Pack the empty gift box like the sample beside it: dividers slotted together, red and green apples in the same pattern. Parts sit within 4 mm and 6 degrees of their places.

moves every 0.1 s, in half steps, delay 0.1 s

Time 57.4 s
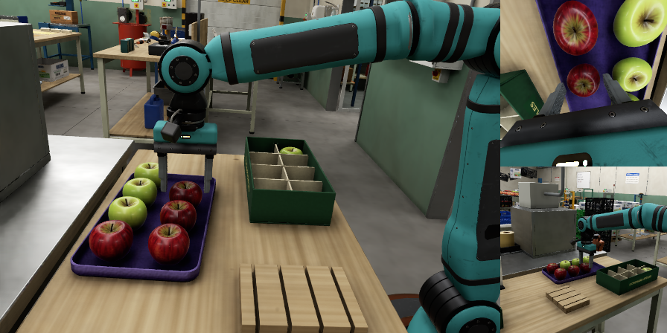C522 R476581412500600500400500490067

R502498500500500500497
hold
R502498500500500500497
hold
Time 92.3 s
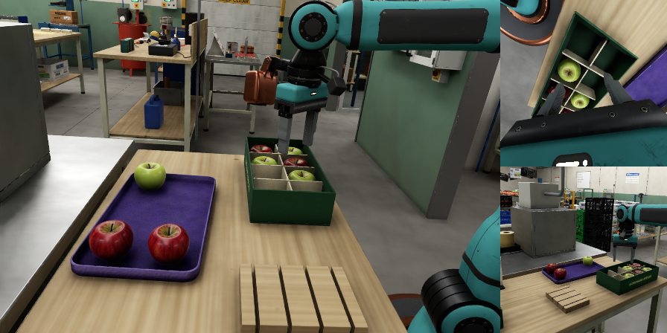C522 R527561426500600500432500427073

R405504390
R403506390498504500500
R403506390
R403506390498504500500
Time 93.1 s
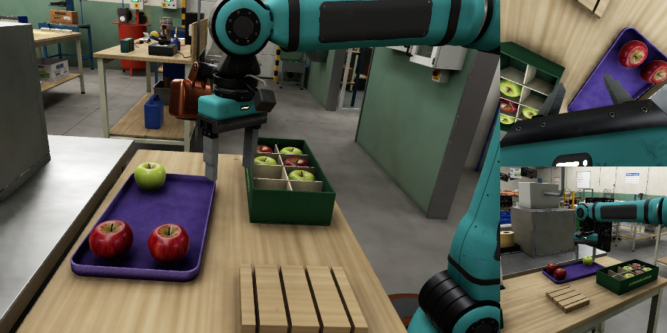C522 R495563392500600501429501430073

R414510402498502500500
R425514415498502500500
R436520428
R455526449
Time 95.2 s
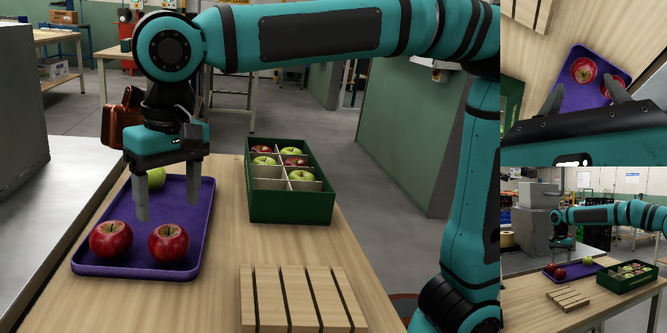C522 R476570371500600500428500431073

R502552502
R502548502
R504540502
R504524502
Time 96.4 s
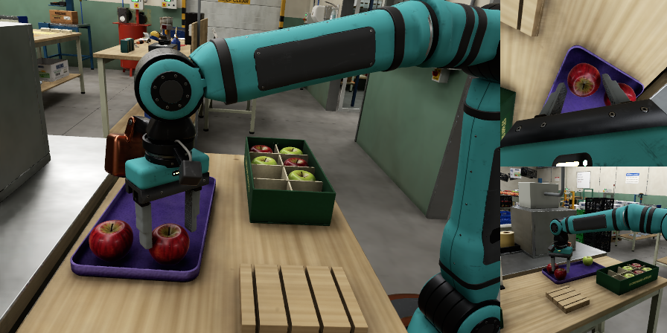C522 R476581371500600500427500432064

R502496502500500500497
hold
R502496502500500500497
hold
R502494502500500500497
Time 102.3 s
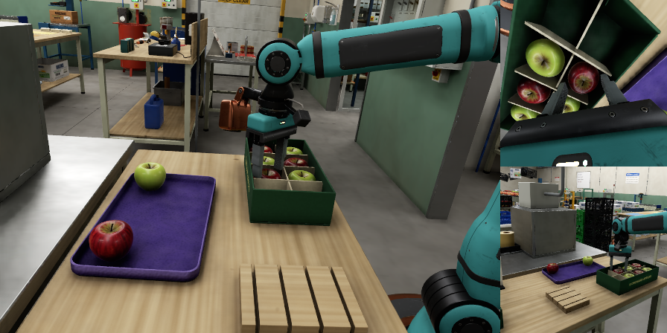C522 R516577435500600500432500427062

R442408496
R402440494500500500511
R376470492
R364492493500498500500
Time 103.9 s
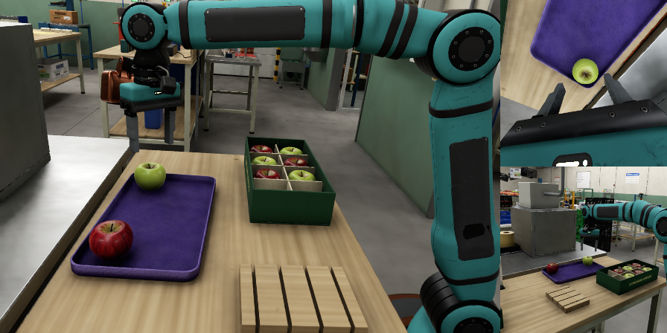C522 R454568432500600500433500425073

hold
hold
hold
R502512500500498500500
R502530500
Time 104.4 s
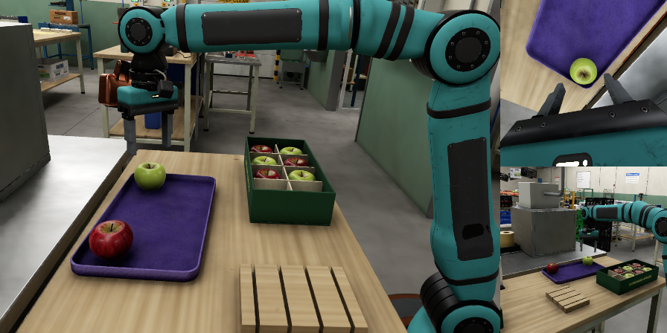C522 R454570432499600500433499425073

R502546500
R502554498
R502548498
R502540498
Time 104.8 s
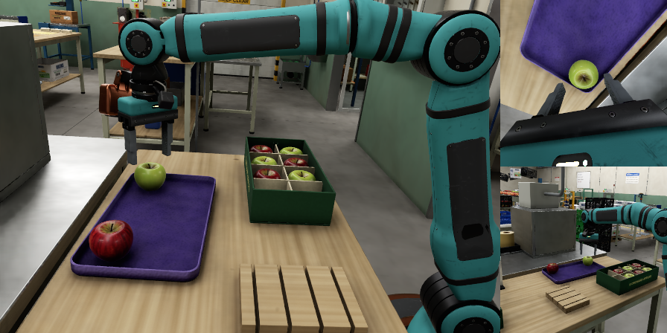C522 R454576432500600500434499425073

R502524500
hold
R502502500
R502500500500498500497
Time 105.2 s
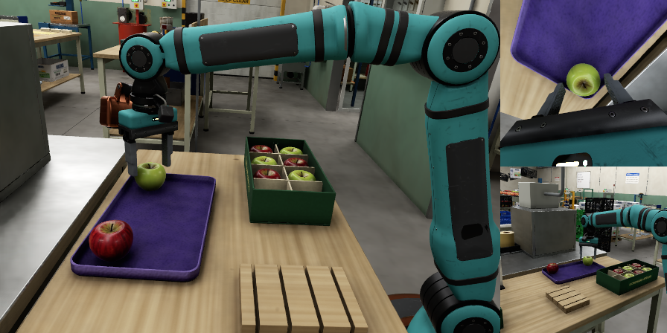C522 R454581432500600500434499425073

hold
R502498500500500500497
hold
R502496500500500500497
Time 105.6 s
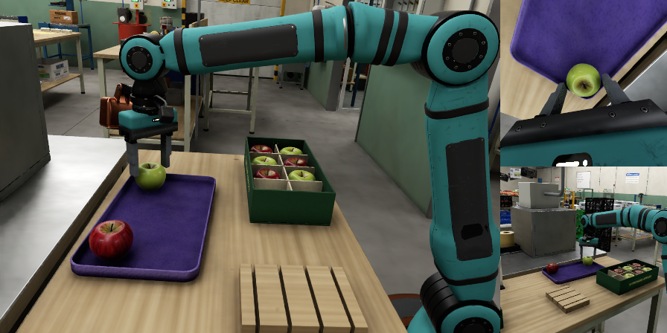C522 R454581432500600500435500424067

hold
R502498498500500500497
R502498498
R502498498500500500497
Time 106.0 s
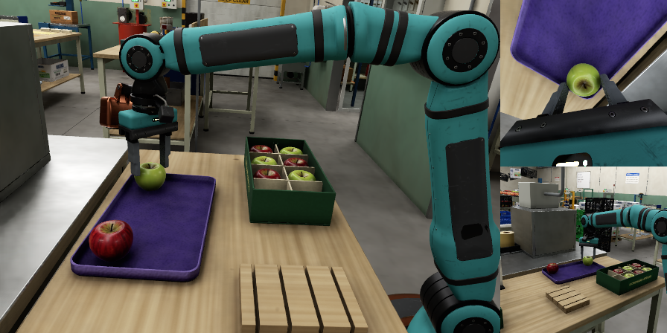C522 R454581432500600500435500424061

hold
R502494500
R502476500
R502454500
R502424500
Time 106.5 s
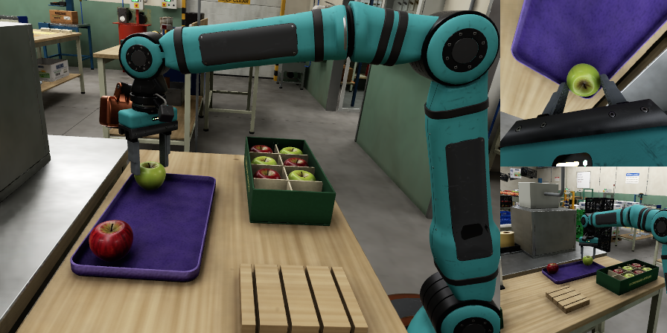C522 R454580432500600500435500424060

R504402498
R520394495
R543398489
R575420481502502500500
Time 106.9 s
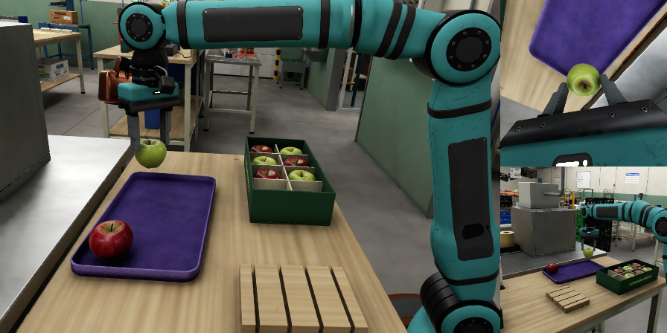C522 R455566432500600500434500424060

R604444475
R624468470500502500500
R634484466500502500500
R638494467
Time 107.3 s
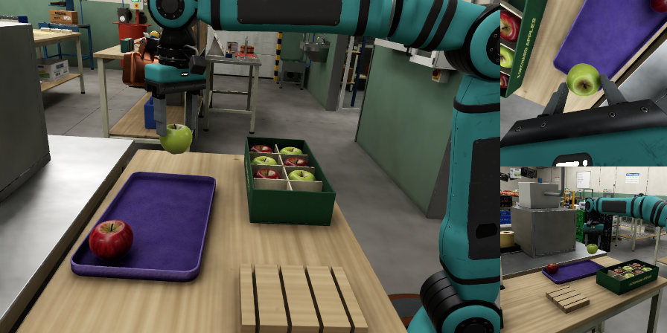C522 R471557427500600500434500425060

R639496465500502500500
R641496465
R638496467500502500500
R628498470
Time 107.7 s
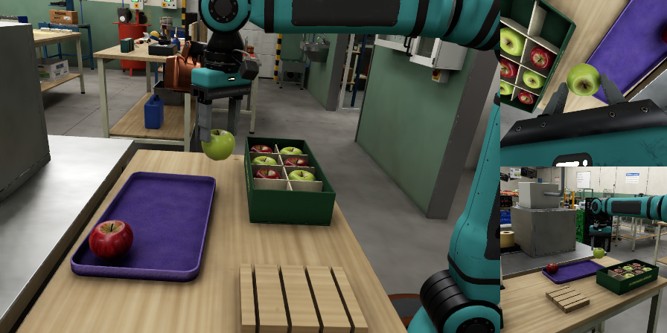C522 R493557422499600500433500426060

R616502473
R598506476500502498500
R581510481
R561516486
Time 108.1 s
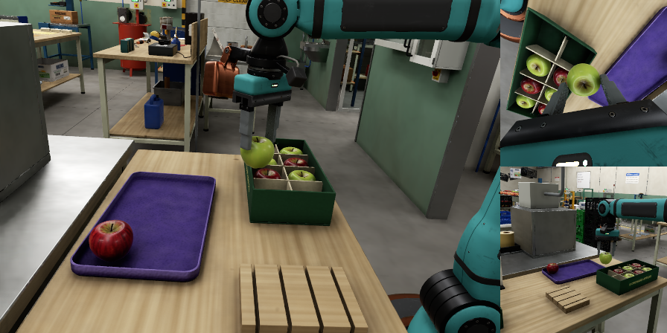C522 R511558417500600500432500426060

R541520491
R524516494
R512510497
hold
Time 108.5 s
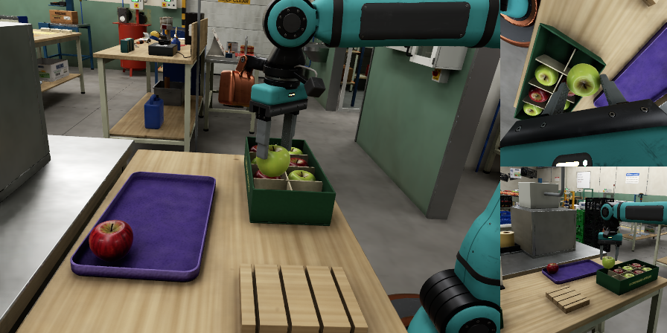C522 R517561416500600500432500427060

hold
hold
R502512500
R504530500
R504548500
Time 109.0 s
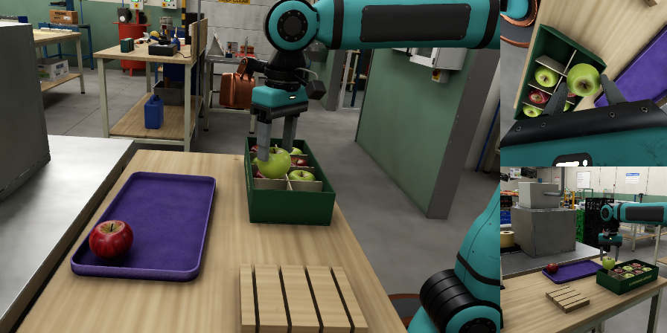C522 R517562415500600500432500427060

R504558500
R502560500
R502560500
R502554500
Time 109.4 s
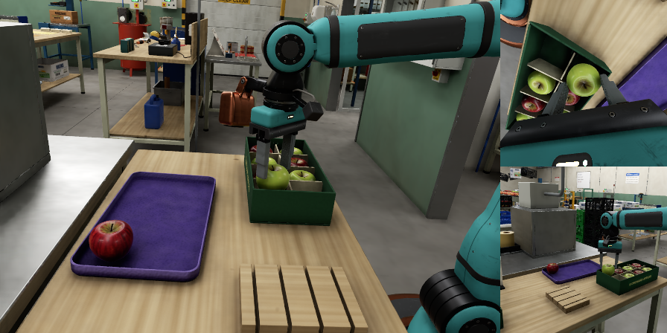C522 R518571415500600500432500427060

R502546500
R502538500
R502530500
R502518498
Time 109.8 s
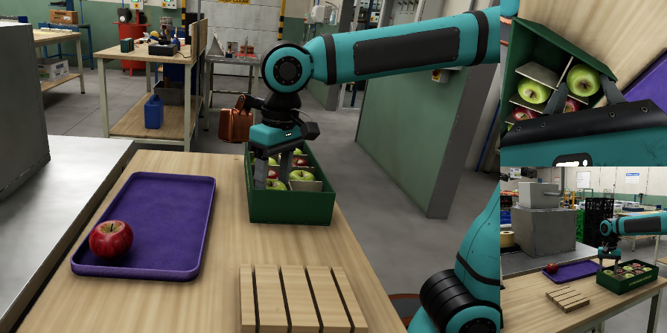C522 R518579415500600500432500427060

R502508498
hold
hold
hold
R502498500498500502503
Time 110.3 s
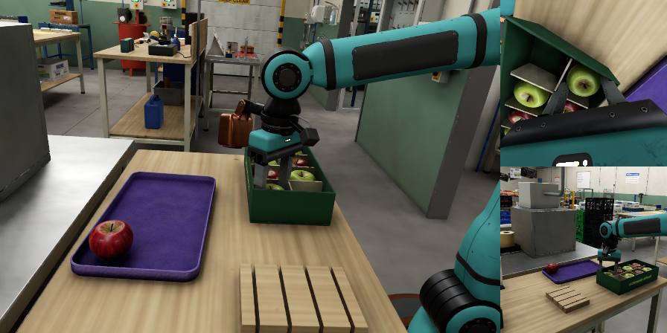C522 R518581415500600500432500427060

hold
R502486500
R502466500500500500500
R500434500
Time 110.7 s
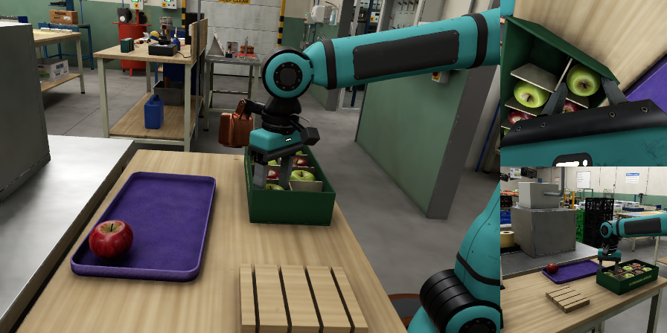C522 R518580415500600500432499427063

R498400498
R479392485500506500500
R448408463500514500500
R416442439500522500509
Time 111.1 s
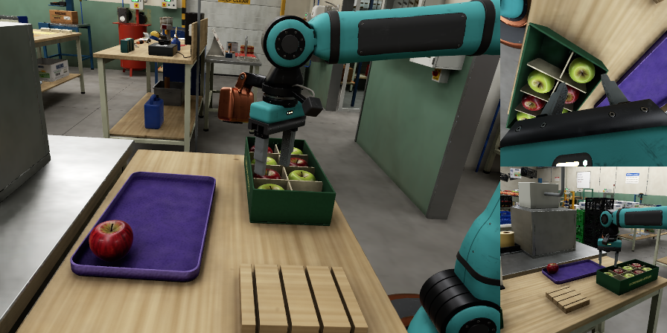C522 R516566414499600500431499428063

R395472423500528500500
R385492417500532500500
R383502414500536500500
R381506414500536500500
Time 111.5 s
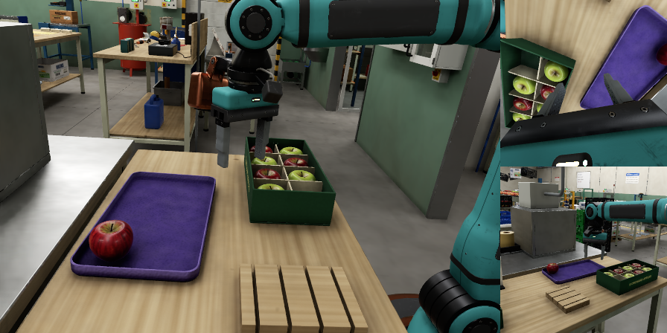C522 R499561403500600500421500439072

R381506414498538500500
R381506414498538500500
R381506414498538500500
R385508417500534502500
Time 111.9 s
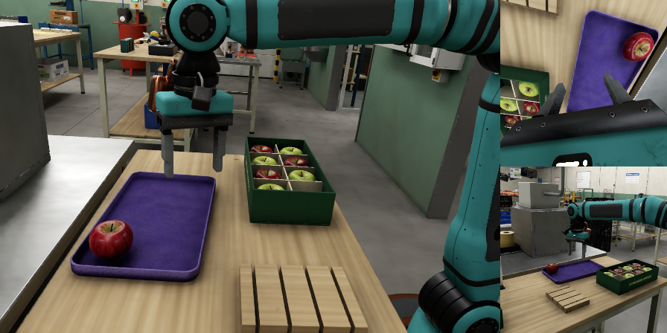C522 R480562389500600500410500457072

R391510421500532502500
R400512428500528502500
R414516436500524500500
R431522452498518500500
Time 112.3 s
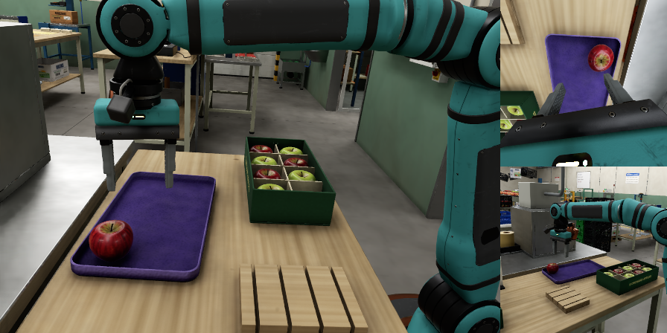C522 R462564377500600501404500474072

R454528467
R473524482498506502500
R489516491
hold
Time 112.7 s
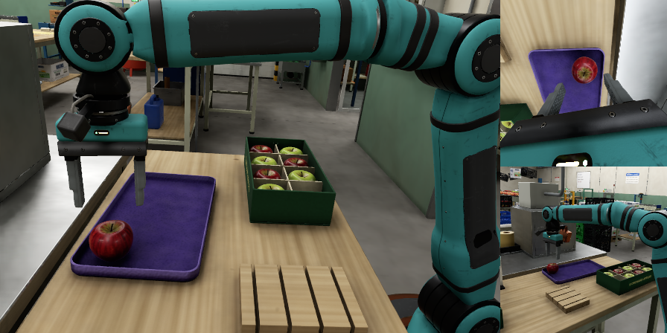C522 R454569371500600500402500480072

hold
R502498502
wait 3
R502496504
hold
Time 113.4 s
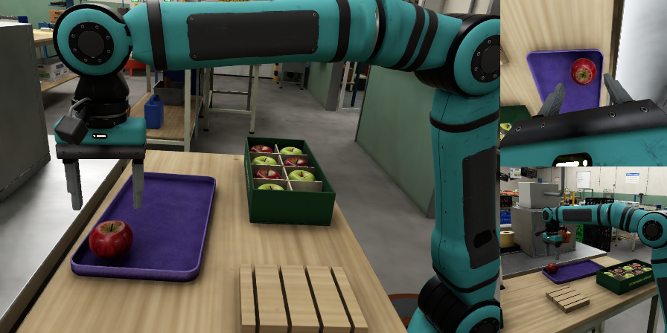C522 R454569371500600500402500480072

hold
hold
hold
R502514502
R502530502
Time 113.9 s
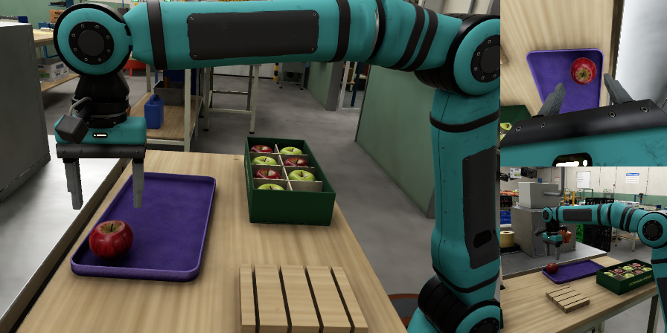C522 R454569371500600500402500480072

R502548504
R502554502
R504548502
R504540502
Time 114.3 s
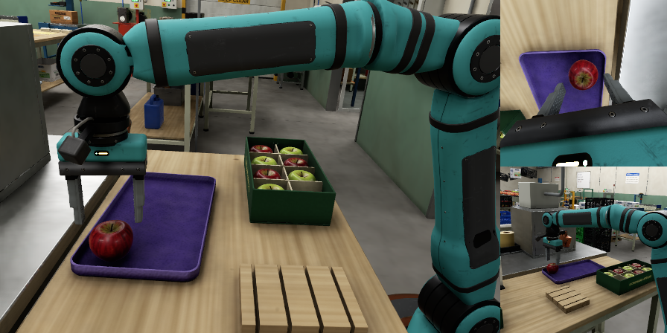C522 R454577371500600500402500480072

hold
R502510502
hold
R502498502500500500497
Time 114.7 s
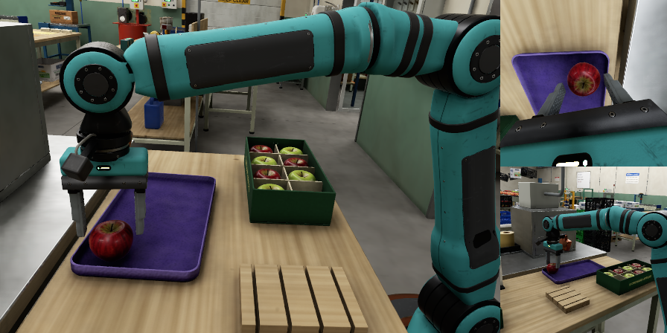C522 R454581371500600500402500480072

hold
R502498502500500500497
hold
R502498500500500500497
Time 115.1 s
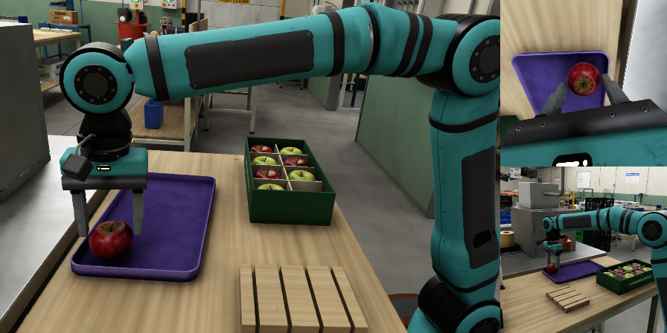C522 R454581372500600500402500480066

hold
R502496500500500500497
hold
R502496502500500500497
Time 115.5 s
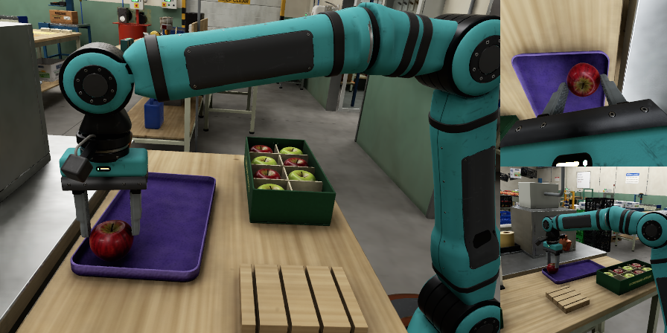C522 R454581371500600500402500480060

R502498502
R502494502
R502476502
R502450502
R502418502
R506396504500502500500
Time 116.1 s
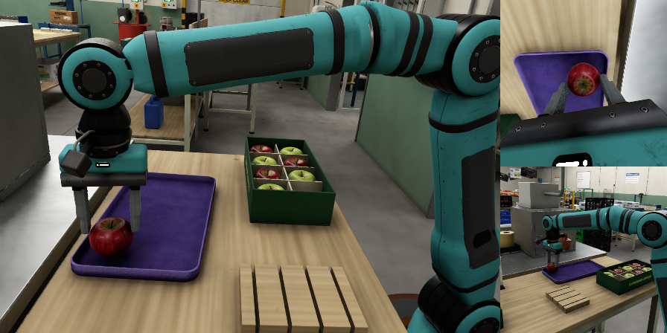C522 R454579371500600500402500480059

R523390513500510500500
R546398527500518500500
R577424543500526500500
R603450557500532500500
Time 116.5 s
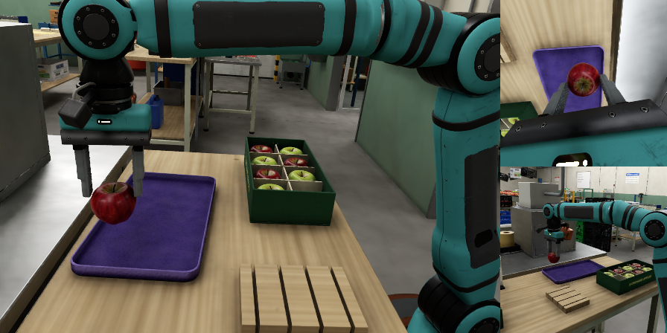C522 R456563373500600500401500484059

R620474566500538500500
R628486572500540500500
R630494574500542500500
R632496574500542500500
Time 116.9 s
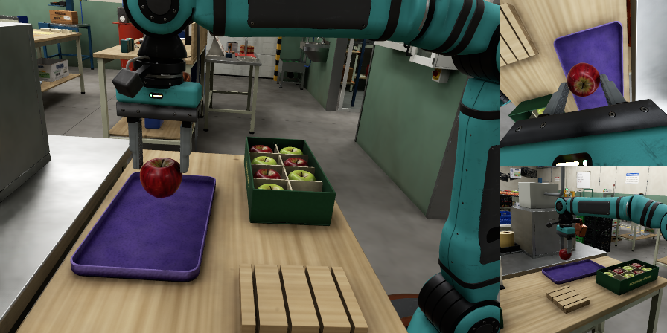C522 R474557382500600500400500504059

R632498572500544500500
R634496573500544500500
R634496575500544498500
R632496574500542498500
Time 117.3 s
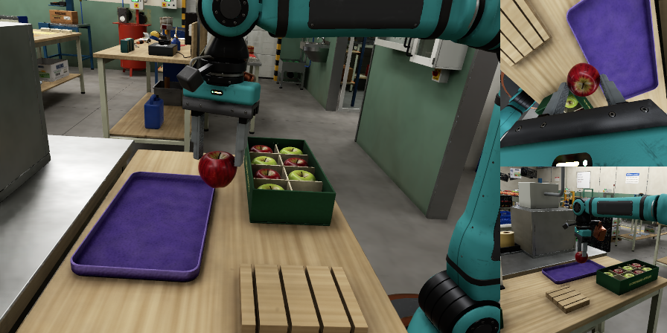C522 R495557394499600500404499528059

R632498574502542498500
R630498572502540500500
R622498566502536500500
R610500559500532500500
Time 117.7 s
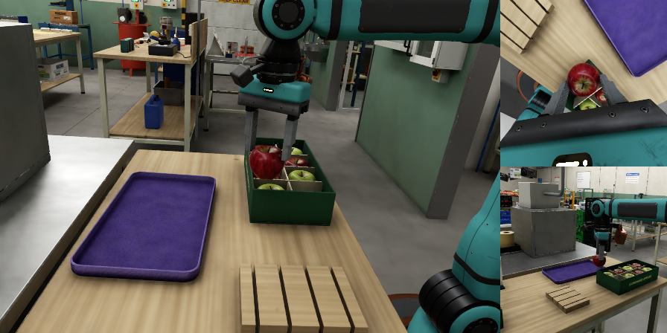C522 R516557405500600500413500550059

R593504550500526498500
R577510543500520498500
R558516532
R541522523500508500500
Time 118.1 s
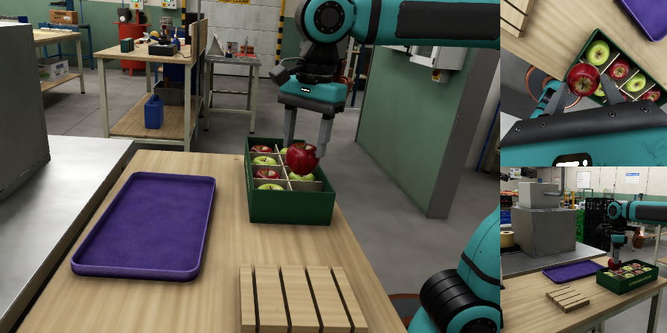C522 R532558414500600500422500563059

R523516511
R512510505
hold
hold
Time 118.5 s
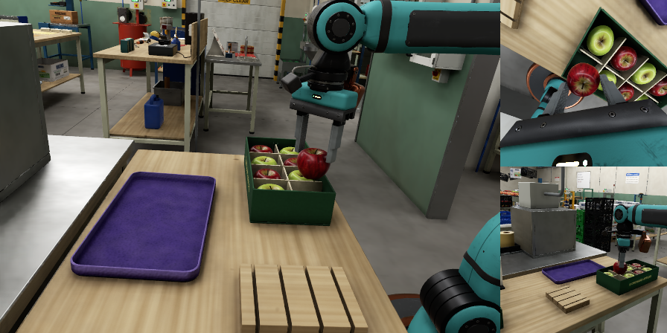C522 R537561417500600500424500565059

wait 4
R502498498
hold
hold
hold
R502514498
R502530498
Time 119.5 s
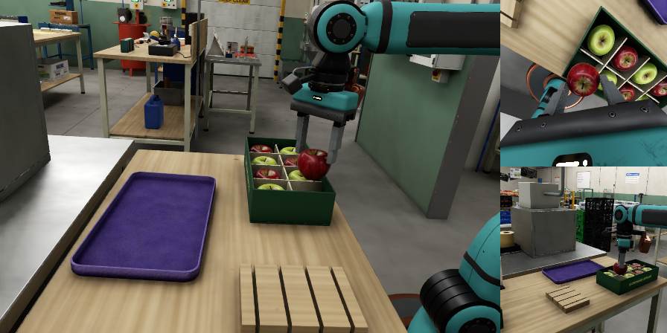C522 R537561417500600500424500565059

R502548498
R502556500
R502560500
R502560500
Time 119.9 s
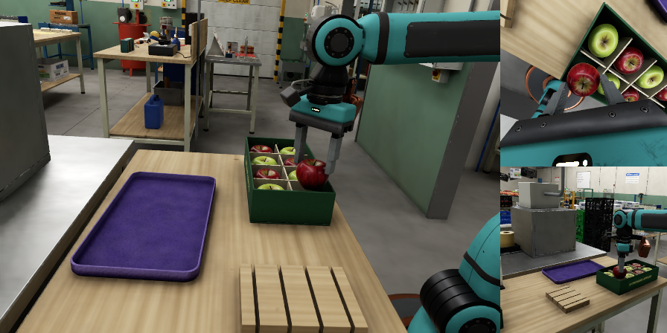C522 R537568416500600500424500565059

R502554500
R502544500
R502536500
R502528500
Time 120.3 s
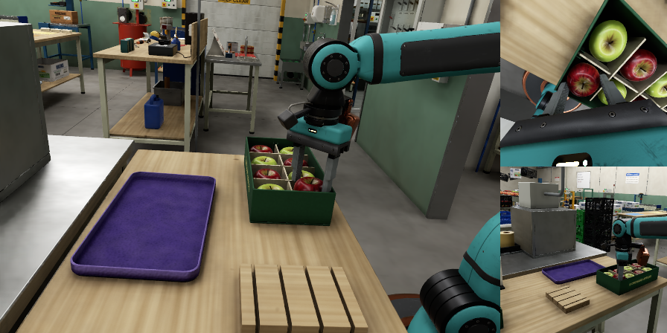C522 R537577416500600500424500565059

R502520500
hold
hold
hold
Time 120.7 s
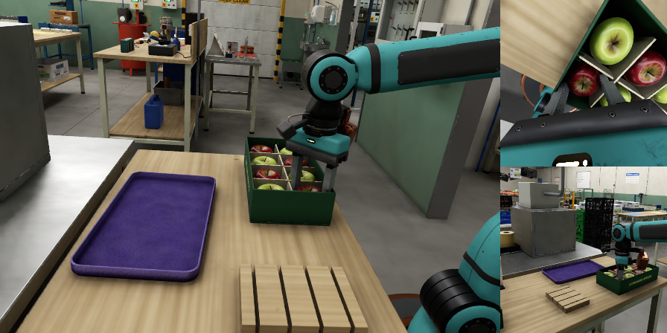C522 R537581416500600500424500565059

R502498500502500500503
hold
R502494500
R502480500
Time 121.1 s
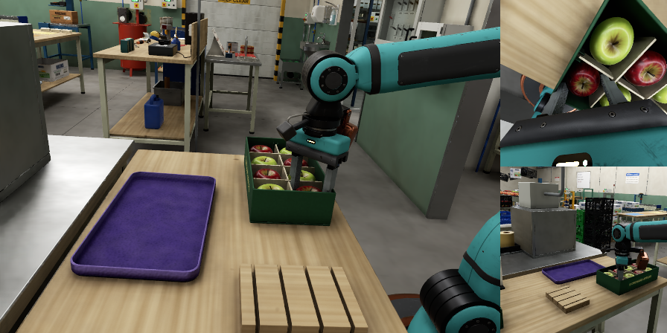C522 R537581416500600500424500565062

R502458500
R502430500
R502408500
R502390500
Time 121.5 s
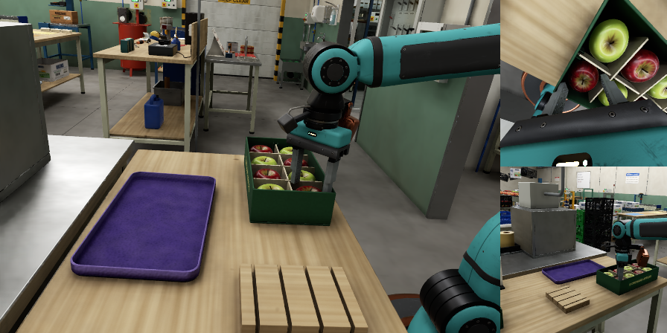C522 R537576416500600501424500565062

R502384500
R502380500
R502382500500500500540
R502390500498500500540
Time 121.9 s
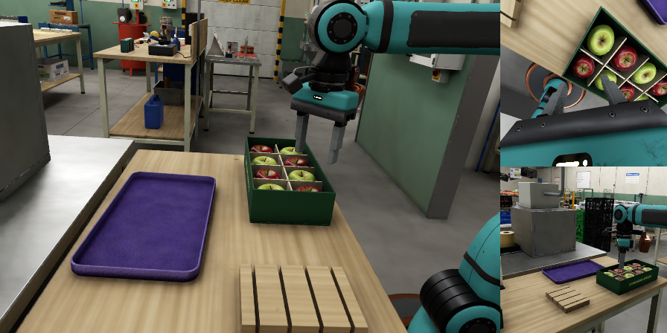C522 R537558416500600501424499565062

R502400500498500500537
R502422500
R502442500
R502466500
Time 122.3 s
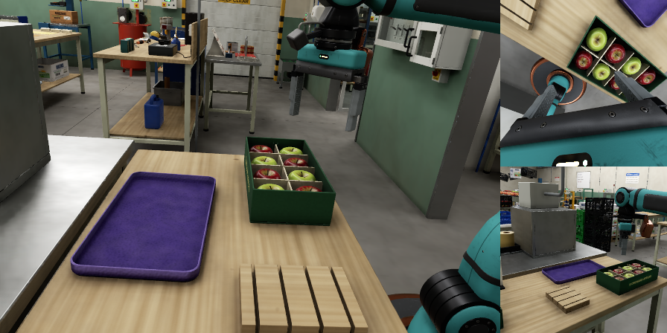C522 R537542416500600500424500565109

hold
hold
hold
hold
